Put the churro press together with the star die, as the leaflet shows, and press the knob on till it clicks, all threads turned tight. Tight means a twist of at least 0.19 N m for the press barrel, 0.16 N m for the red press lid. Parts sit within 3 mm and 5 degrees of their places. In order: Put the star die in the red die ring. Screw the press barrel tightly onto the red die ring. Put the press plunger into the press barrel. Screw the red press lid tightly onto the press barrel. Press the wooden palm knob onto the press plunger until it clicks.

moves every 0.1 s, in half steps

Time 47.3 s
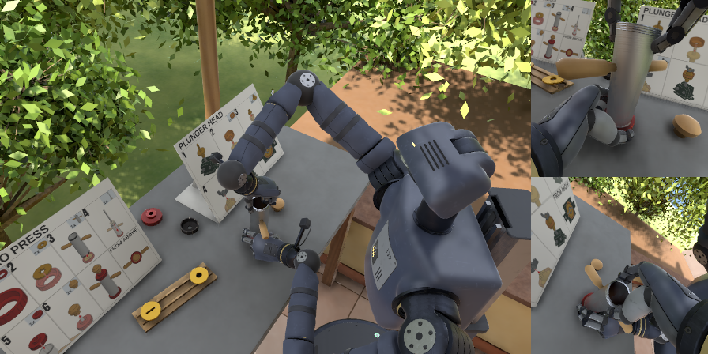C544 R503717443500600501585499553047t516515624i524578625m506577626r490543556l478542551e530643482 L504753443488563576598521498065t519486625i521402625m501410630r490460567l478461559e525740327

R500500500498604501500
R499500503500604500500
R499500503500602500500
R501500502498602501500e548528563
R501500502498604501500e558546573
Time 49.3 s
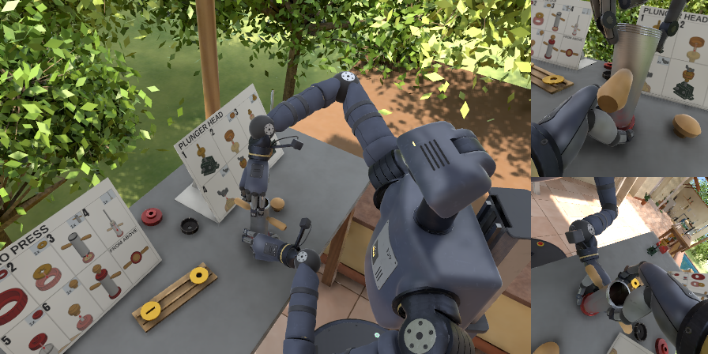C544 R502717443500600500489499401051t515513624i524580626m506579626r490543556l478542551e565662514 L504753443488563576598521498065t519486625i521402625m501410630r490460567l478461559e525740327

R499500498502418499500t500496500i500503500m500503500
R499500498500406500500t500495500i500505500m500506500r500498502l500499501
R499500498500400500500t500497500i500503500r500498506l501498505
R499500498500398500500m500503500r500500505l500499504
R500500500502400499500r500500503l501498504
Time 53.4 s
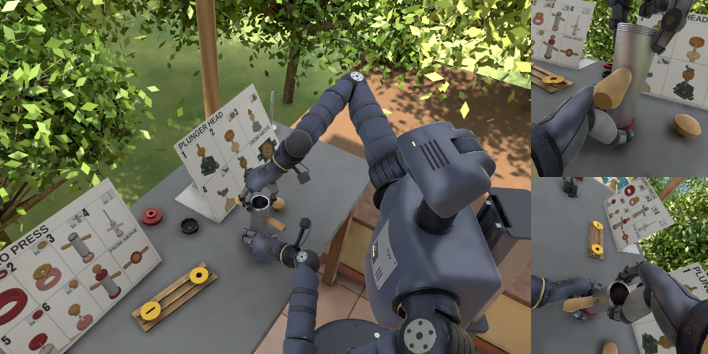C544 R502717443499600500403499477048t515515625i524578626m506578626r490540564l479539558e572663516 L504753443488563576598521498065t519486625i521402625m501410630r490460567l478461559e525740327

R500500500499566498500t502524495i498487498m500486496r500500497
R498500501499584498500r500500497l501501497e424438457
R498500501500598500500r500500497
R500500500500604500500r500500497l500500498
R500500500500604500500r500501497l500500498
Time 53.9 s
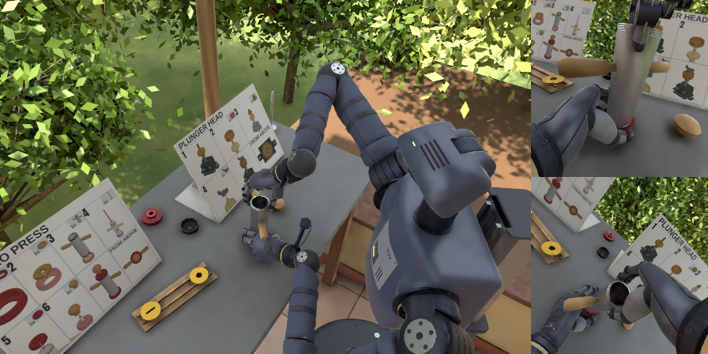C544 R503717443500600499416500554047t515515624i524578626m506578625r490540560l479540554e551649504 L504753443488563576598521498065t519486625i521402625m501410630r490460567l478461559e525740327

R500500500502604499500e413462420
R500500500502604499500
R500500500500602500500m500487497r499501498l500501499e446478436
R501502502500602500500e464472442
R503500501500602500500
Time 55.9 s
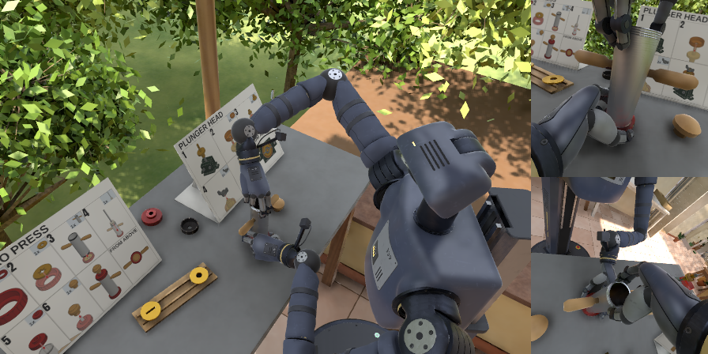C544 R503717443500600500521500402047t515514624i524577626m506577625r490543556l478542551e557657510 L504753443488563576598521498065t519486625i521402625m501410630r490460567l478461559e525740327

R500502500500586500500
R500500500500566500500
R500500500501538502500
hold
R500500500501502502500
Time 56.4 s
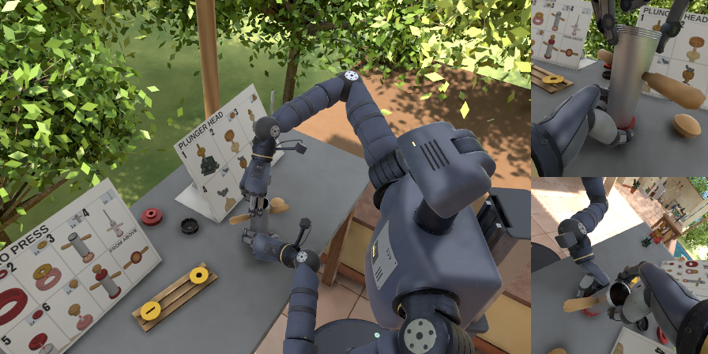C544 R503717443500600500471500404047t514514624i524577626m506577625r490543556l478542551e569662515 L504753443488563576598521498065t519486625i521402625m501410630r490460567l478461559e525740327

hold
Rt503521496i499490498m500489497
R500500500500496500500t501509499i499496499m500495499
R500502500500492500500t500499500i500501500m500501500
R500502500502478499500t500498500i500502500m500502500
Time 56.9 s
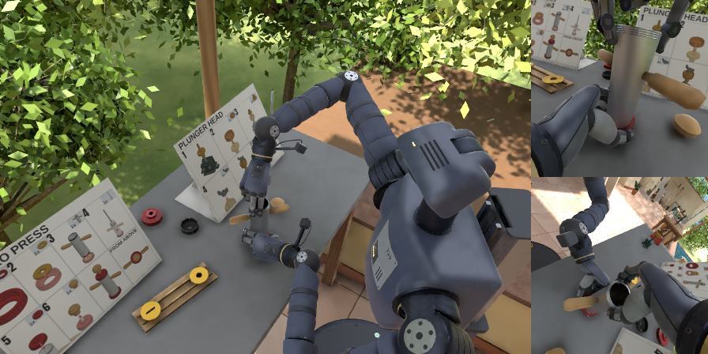C544 R503717443500600500473500404050t515513624i524578625m506578626r490543556l478542551e568662515 L504753443488563576598521498065t519486625i521402625m501410630r490460567l478461559e525740327

R500500500502462499500t499497500i500503500m500503500
R500502500500440500500t499496500i500504500m500503500
R498500501500420500500t500495500i500506500m500506500r500498504l500499503
R498500501502408499500t500498500i500504500m500504500r500499503
R500500500502402499500t501500500r500498507l501498506
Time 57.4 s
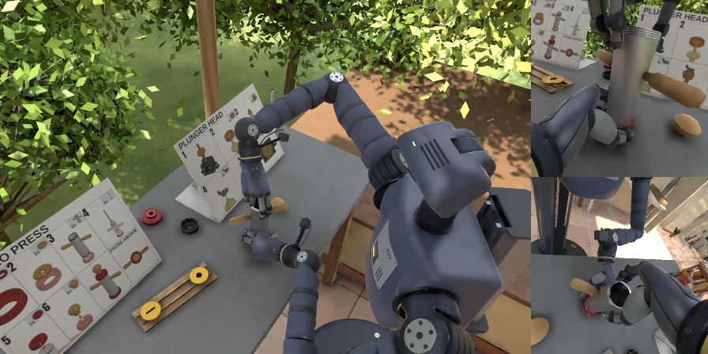C544 R503717443500600501534501406061t514508624i524584625m506585626r490542559l478541553e554660510 L504753443488563576598521498065t519486625i521402625m501410630r490460567l478461559e525740327

R500500500499398498500r500500504
R500500500499398498500r500500504l500500503e425486447
R498502501502398499500r500500502l500500502
R498500501503398501500r500500502
R500500500503400501500
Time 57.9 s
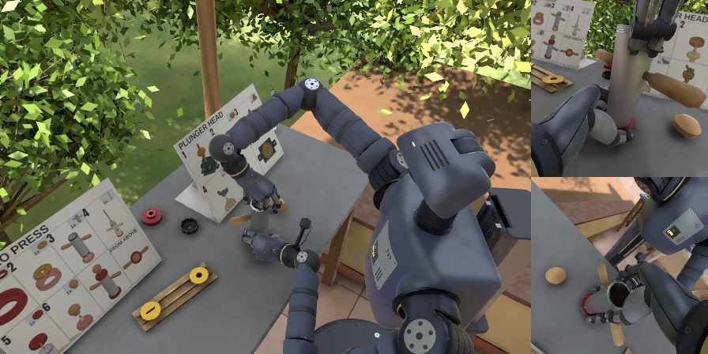C544 R503717443500600500597500475061t515509624i524585625m506585626r490541564l478539559e535658496 L504753443488563576598521498065t519486625i521402625m501410630r490460567l478461559e525740327

R500500500502400499500r500499501l500500501e462472452
R498500501502398499500r500499501e474446448
R498500501501398502500e486442453
R500500500501398502500e496448463
R498500501502400499500e502458474
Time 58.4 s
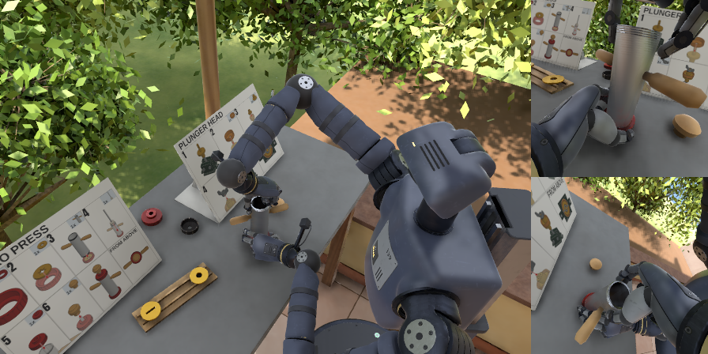C544 R503717443499600500576501566061t515509624i524585625m506585626r490540566l478539559e529647484 L504753443488563576598521498065t519486625i521402625m501410630r490460567l478461559e525740327

R498500501502400499500e509460484
R498500501500400500500
R500498500500398500500e525482516
R500500500500398500500
R500500500500400500500
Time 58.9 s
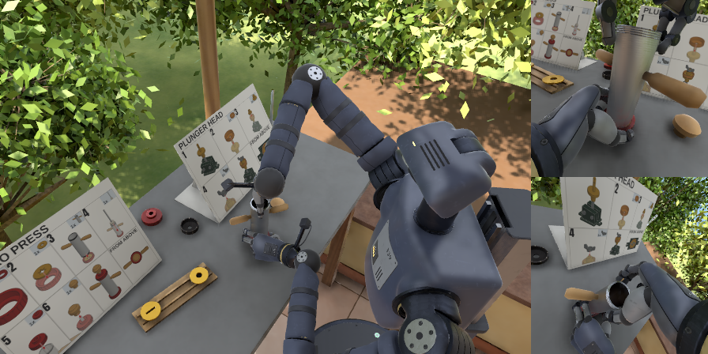C544 R503717444500600500489500599061t515509624i524585625m506585626r490540566l478539559e535640486 L504753443488563576598521498065t519486625i521402625m501410630r490460567l478461559e525740327

R499500498500400500500
R500500500500400500500
R500500500500400500500
R498500501500400500500
R498500501500400500500
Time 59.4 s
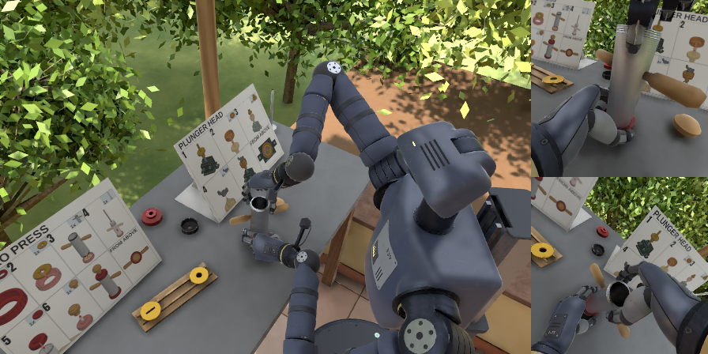C544 R502717443501600500412500548061t515509624i524585625m506585626r490540566l478539559e552649505 L504753443488563576598521498065t519486625i521402625m501410630r490460567l478461559e525740327

R500500500500402500500
R500500500500406500500e590564551
R498500501498416501500
R498500501498428501500
R498502501498452501500
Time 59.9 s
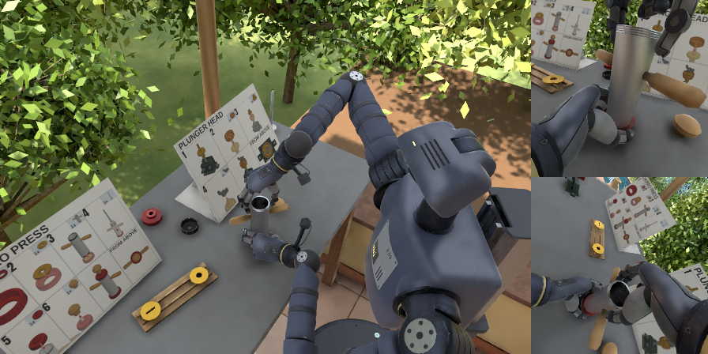C544 R503717443500600501406500466061t515509624i524585625m506585626r490540566l478539559e573664517 L504753443488563576598521498065t519486625i521402625m501410630r490460567l478461559e525740327

R498500501497480499500
R498500501
R498500501500500500500
Rt500501500i500499500m500499500
Rt500505500i500495500m500495500
R500500500499504498500
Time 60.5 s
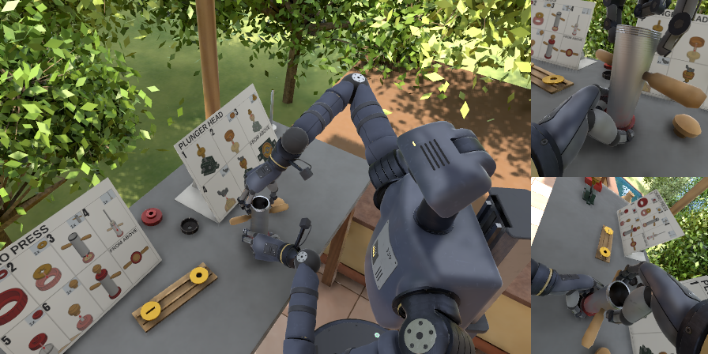C544 R502717443499600500409500458058t515510624i524583625m506583626r490540566l478539559e574665517 L504753443488563576598521498065t519486625i521402625m501410630r490460567l478461559e525740327

Rt500505500i500495500m500495500
R501500497500504500500t500504500i500495500m500494500
R501500497500506500500t500499500i500499500
R500500500500508500500t501505500i500498500m500498499
R500500500500516500500t502515498i499494499m500494498r500500498l501500498
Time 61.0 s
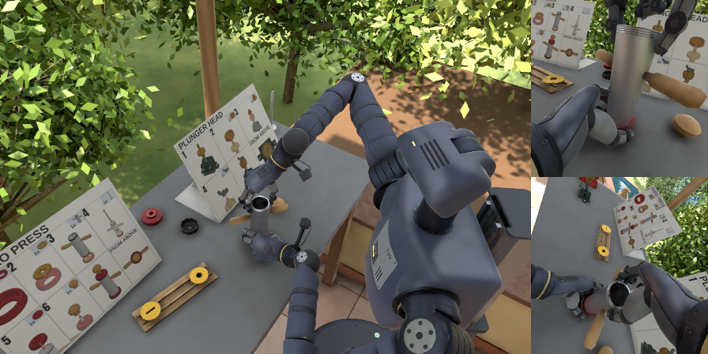C544 R502717443500600500407500463051t514512624i524579625m506578626r490540566l478539559e573665517 L504753443488563576598521498065t519486625i521402625m501410630r490460567l478461559e525740327

R500500500500528500500t503523496i499490499m500490497r500500497
R500500500500546500500t503523496i499489498m500489497r500500497l501500497
R500500500500564500500t503524496i499487498m500487497r500500497
R499502498500582500500r500500497l501500498
R499502498500596500500r500500497l500500498
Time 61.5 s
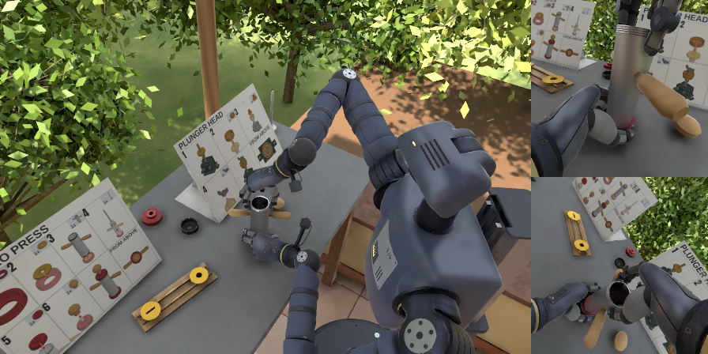C544 R503717443500600500401500512048t515515624i524578625m506578625r490540561l479539556e563658513 L504753443488563576598521498065t519486625i521402625m501410630r490460567l478461559e525740327

R500500500502602499500r500500497l500500498e395436430
R500500500502604499500
R500502500502606499500r500501498l500501498e408458420
R500502500500606500500e424468423
R500502500501604497500e442460424
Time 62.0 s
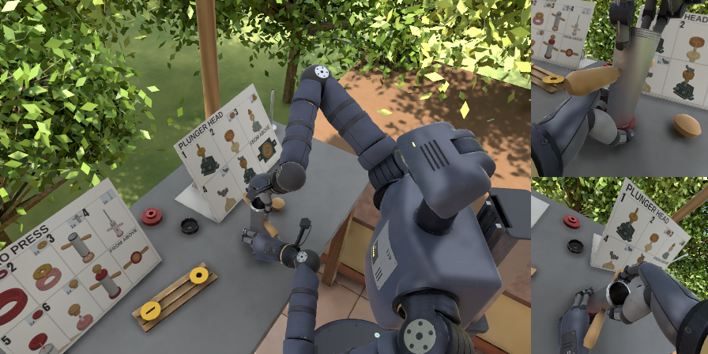C544 R503717443499600500455500589048t515515624i524578625m506578625r490541558l479540553e538646493 L504753443488563576598521498065t519486625i521402625m501410630r490460567l478461559e525740327

R501502502501604497500t502524495r499501498l500501498
R501502502500606500500e465494458
R501502502500606500500
R501502502500604500500r500502499l500501500
R501502502499604498500e491512496
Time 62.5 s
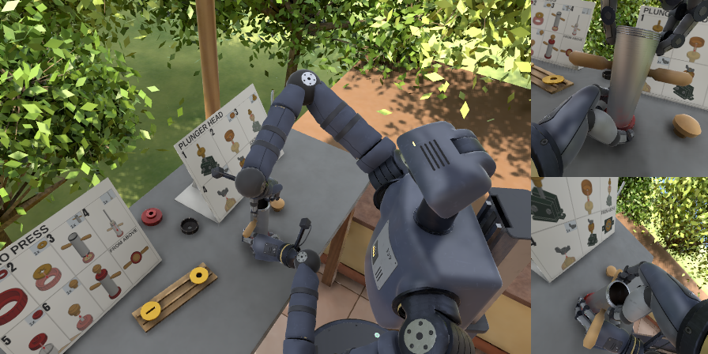C544 R503717443500600500551500586048t515514624i524577625m506577625r490542556l478542551e530644482 L504753443488563576598521498065t519486625i521402625m501410630r490460567l478461559e525740327

R500502500499604498500
R502502499500604500500
R503502501498602501500
R501502502498602501500
R500502500500604500500
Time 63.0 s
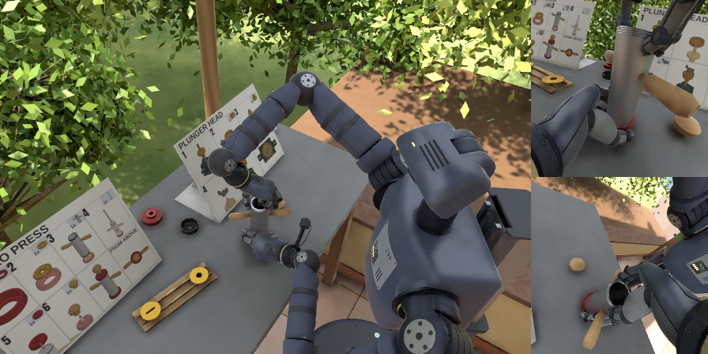C544 R503717443500600500600500505048t515514624i524577625m506577625r490543555l478542551e532647488 L504753443488563576598521498065t519486625i521402625m501410630r490460567l478461559e525740327

R500502500500604500500
R500502500498604501500e556530565
R503502501498604501500e567540573
R503502501499604503500
R500502500499604503500e584532561
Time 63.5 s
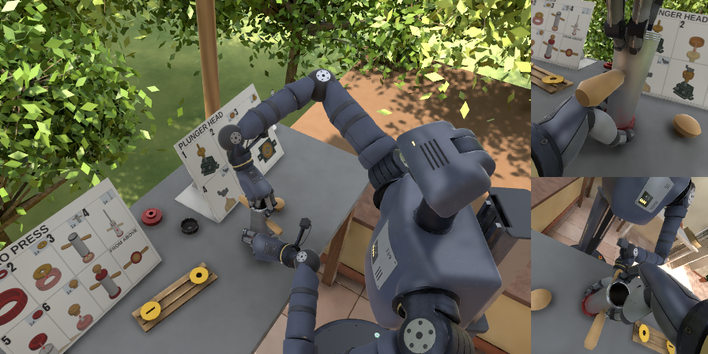C544 R503718443500600501559500419048t514514624i524577625m506577625r490543555l478542551e547654504 L504753443488563576598521498065t519486625i521402625m501410630r490460567l478461559e525740327

R500502500499604503500t505525495
R500502500499604503500e588536548
R500502500499592503500
R502502499498572501500e557532525
R502502499499544503500
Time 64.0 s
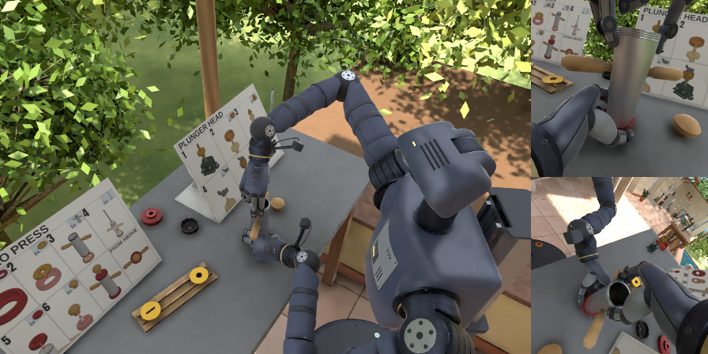C544 R503718443501600500475500403048t515514624i524577625m506577625r490543555l478542551e567662515 L504753443488563576598521498065t519486625i521402625m501410630r490460567l478461559e525740327

hold
R502502499501502502500
hold
Rt503524496i498489499m500489498
R500502500501496502500t501511499i499495500m500495499
R500502500501492502500t500499500i501500500m500499500
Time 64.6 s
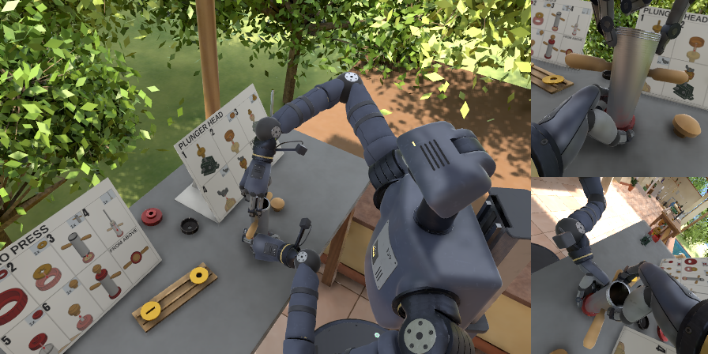C544 R503718443500600500468500405048t515514624i524578626m506577626r490543555l478542551e569663516 L504753443488563576598521498065t519486625i521402625m501410630r490460567l478461559e525740327

R502502499501482502500t500498500i501501500m500501500
R502502499501466502500t500498500i500503500m500503500
R500502500500444500500t500497500i500504500m500504500
R498500501500422500500t500495500i500505500m500506500r500498502l500499502
R498500501500408500500t500497500i500504500r500499504l500499503
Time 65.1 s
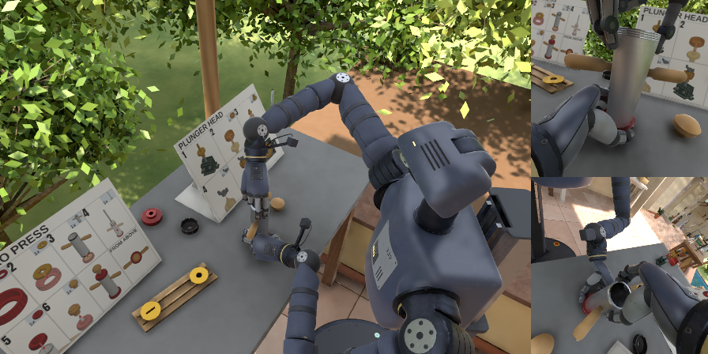C544 R503718443500600500510500401058t515509624i524582626m506582626r490543556l478542551e560662513 L504753443488563576598521498065t519486625i521402625m501410630r490460567l478461559e525740327

R500500500500400500500t500499500r500498507l501498505
R500500500500398500500l501499503
R499500498502396499500t500501500r500500504l501498503e421486448
R499502498503396501500r500500502l501499503
R498502501503396501500r500500502
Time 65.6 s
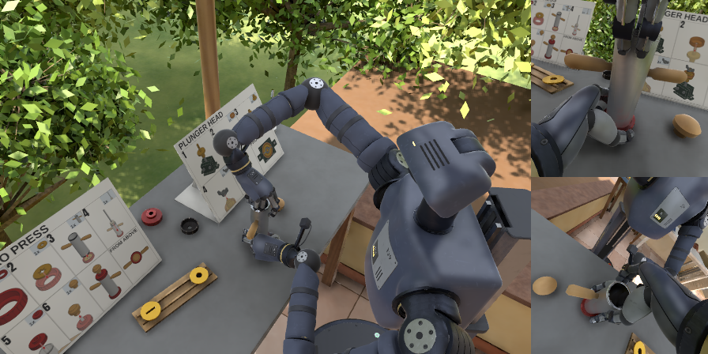C544 R503718443500600500588500452061t515508624i524585626m506585626r490541564l479539557e539660500 L504753443488563576598521498065t519486625i521402625m501410630r490460567l478461559e525740327

R499500503502398499500r500500502l500500502e447488449
R498500501502398499500r500500502e458468448
R498500501501396502500r500499501e471448447
R498500501501396502500e483436448
R499500503503398501500e491448459
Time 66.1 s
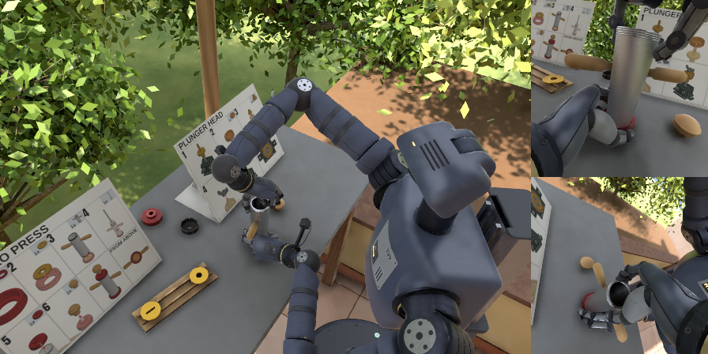C544 R503718443500600499588500547061t515509624i524585626m506585626r490540566l479539559e529650486 L504753443488563576598521498065t519486625i521402625m501410630r490460567l478461559e525740327

R498500501502398499500e501450468
R500500500500396500500
R500498500500396500500e515480503
R498500501500398500500
R498500501500398500500
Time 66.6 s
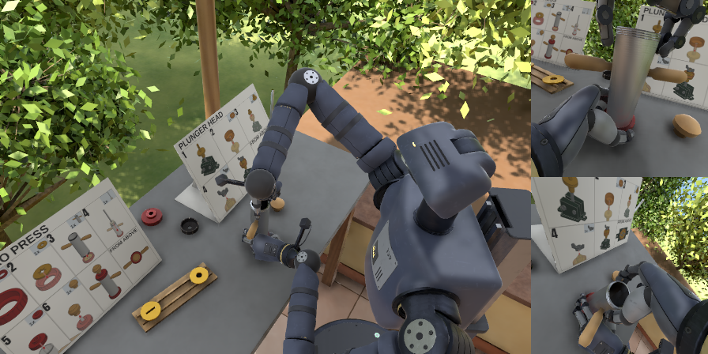C544 R503718443500600500510500600061t515509624i524585626m506585626r490540566l479539559e532643484 L504753443488563576598521498065t519486625i521402625m501410630r490460567l478461559e525740327

R500500500500398500500e538496541
R500500500500398500500
R499500498500398500500
R498500501500398500500
R498500501500398500500
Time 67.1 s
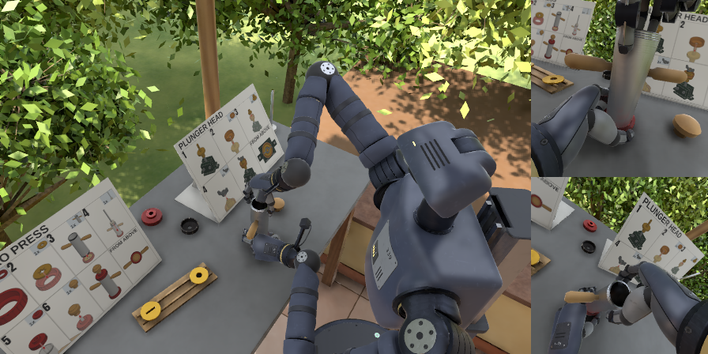C544 R503718443501600500423500563061t515509624i524585626m506585626r490540566l479539559e547646500 L504753443488563576598521498065t519486625i521402625m501410630r490460567l478461559e526740327

R500500500500398500500
R500500500498400501500
R500502500498406501500
R499502503498414501500
R498500501497426499500
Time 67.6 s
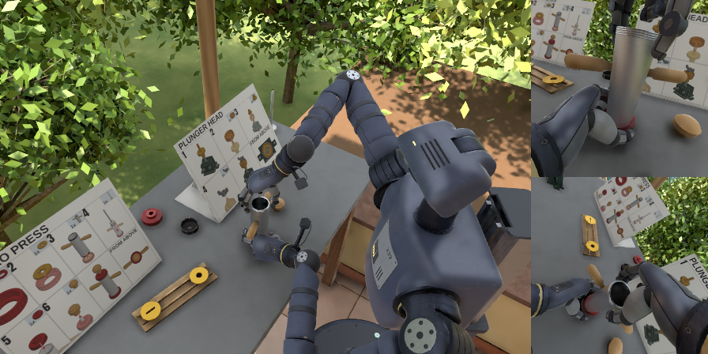C544 R503718443500600501403500477061t515509624i524585626m506585626r490540566l479539559e570663516 L504753443488564576598521498065t519486625i521402625m501410630r490460567l478461559e526740327

R498500501497444499500
R498500501498470501500
R498500501
hold
hold
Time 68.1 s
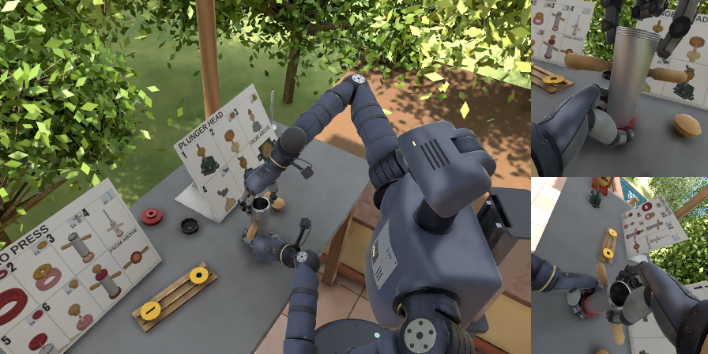C544 R503718443499600500412500453061t515509624i524585626m506585626r490540566l479539559e574666518 L504753443488563576598521498065t519486625i521402625m501410630r490460567l478461559e526740327

R498500501500502500500t500505500i499495500m500495500
R500500500500504500500
R500500500499506498500t500505500i500495500m500495500
R499500498500506500500t500504500i500495500m500494500
R497500499500506500500t500499500i500495500m500494500e495488496
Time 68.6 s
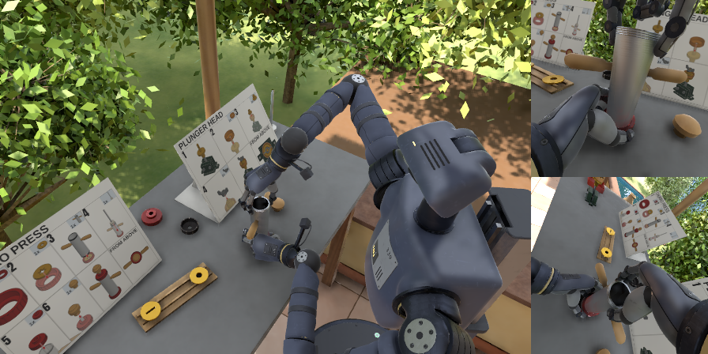C544 R503718443500600500410500456051t514512624i524578626m506579626r490540566l479539559e574666517 L504753443488563576598521498065t519486625i521402625m501410630r490460567l478461559e526740327

R500500500500510500500t500501500i500499500m500499500
R500500500500522500500t502517498i499494499m500494498r500500499l500500499
R500500500500534500500t503532493i499487497m500487495r500500497l501500497
R500500500502552499500t504541488i498481496m499481493
R498500501502570499500t504539489i498481496m499481494r500500497l501501497
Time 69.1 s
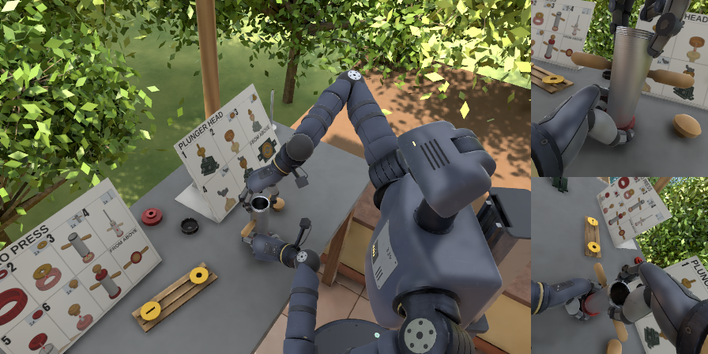C544 R503718443500600500401500489047t514516624i524577625m506578625r490540563l479539557e570662516 L504753443488563576598521498065t519486625i521402625m501410630r490460567l478461559e525740327

R498500501500584500500t504540487i498479495m499478493r500500497e428446464
R500500500500592500500r500500497l500500498
R500500500500594500500r500500497l500500498
R500500500500596500500e408450428
R500500500500596500500r500501497l500501498
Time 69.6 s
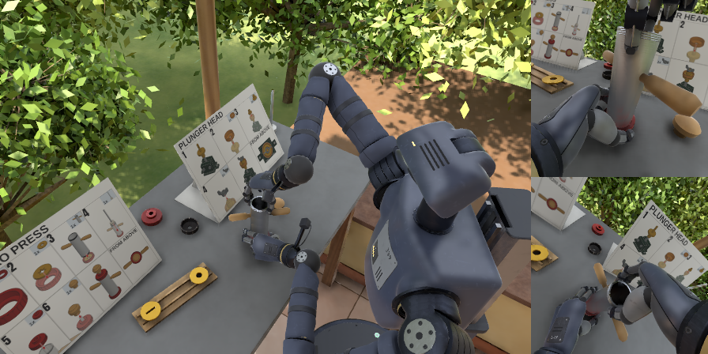C544 R503718443500600500428500569047t515516624i525577625m506578625r490540559l479540553e547648501 L504753443488563576598521498065t519486625i521402625m501410630r490460567l478461559e525740327

R500500500500594500500e429470429
R501500502500594500500
R501502502502594499500r500501499l500501499e451488445
R500502500501594497500e466476446
R502502499500594500500
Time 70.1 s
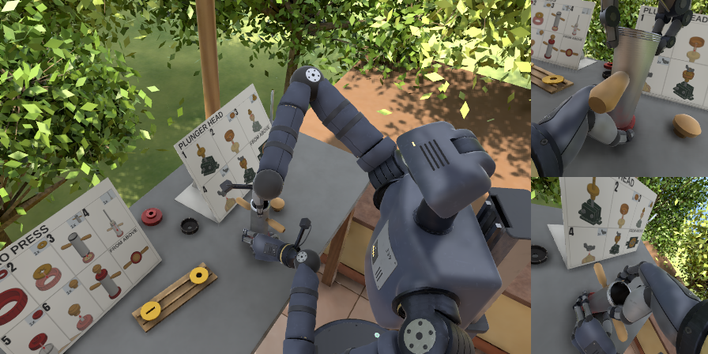C544 R502718443500600500509500600047t515516624i525577625m506578625r490541557l478541551e533642484 L504753443488563576598521498065t519486625i521402625m501410630r490460567l478461559e525740327

R503500501500594500500t505540487i497479495r499501499l500501499e481498474
R503500501500594500500
R502502499500594500500
R502502499500594500500
R501502502498594501500
